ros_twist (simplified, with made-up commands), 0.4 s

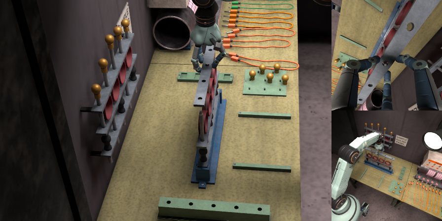R 584 -76 321, 3 1 -100, 100 -1 3, 41, tips 0 -25 146, 25 16 148, -25 16 148. Base. Camera 385 1378 1319, 18 -76 -63, -98 -17 -8

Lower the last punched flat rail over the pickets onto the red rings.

twist: {linear: {x: 0.001, y: -0.002, z: -0.024}, angular: {x: -0.01, y: -0.02, z: 0.00}}
gripper: {position: 0.026}
thumb: {thumb_x: 0.000, thumb_y: 0.000, thumb_z: 0.000}
index: {index_x: 0.000, index_y: 0.000, index_z: 0.000}
middle: {middle_x: 0.000, middle_y: 0.000, middle_z: 0.000}
cmd_vel: {linear: {x: 0.000, y: 0.000}, angular: {z: 0.000}}
